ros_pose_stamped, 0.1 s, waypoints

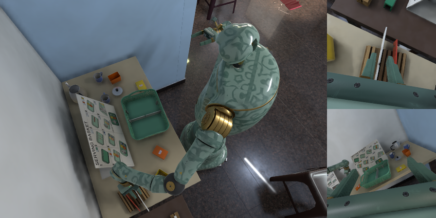R 270 -371 330, 73 68 -7, 62 -71 -34, 110. L 295 586 98, -48 30 -83, 52 85 0, 24. Base. Camera 134 611 1310, 15 -41 -90, -94 -35 0
right_pose: {position: {x: 0.2696, y: -0.3708, z: 0.3304}, orientation: {x: -0.717, y: -0.147, z: -0.583, w: 0.354}}
right_gripper: {position: 0.1100}
left_pose: {position: {x: 0.2945, y: 0.5858, z: 0.0981}, orientation: {x: -0.261, y: -0.919, z: -0.080, w: 0.284}}
left_gripper: {position: 0.0239}
base: {forward: 0.0000, left: 0.0000, turn_left: 0.000}

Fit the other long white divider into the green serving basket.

right_pose: {position: {x: 0.2697, y: -0.3709, z: 0.3310}, orientation: {x: -0.717, y: -0.147, z: -0.583, w: 0.354}}
left_pose: {position: {x: 0.2735, y: 0.5993, z: 0.0481}, orientation: {x: -0.262, y: -0.919, z: -0.080, w: 0.283}}
base: {forward: 0.0002, left: 0.0002, turn_left: -0.001}
